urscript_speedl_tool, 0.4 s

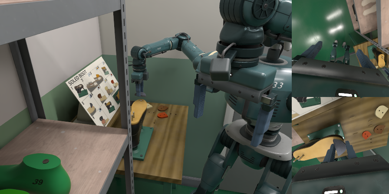R -36 492 1018, 0 100 0, 31 0 95, 33. L 147 233 343, 0 100 0, -66 0 75, 110. Base. Camera 730, 0 45 89, 100 1 0

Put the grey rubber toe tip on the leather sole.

speedl(in_tool([-0.003, -0.016, 0.040, 0.00, 0.00, -0.17]), a=5) # right
rq_move(192) # right
speedl(in_tool([0.000, 0.000, 0.000, 0.00, 0.00, 0.00]), a=5) # left
rq_move(0) # left
set_base([0.000, 0.000, 0.000])
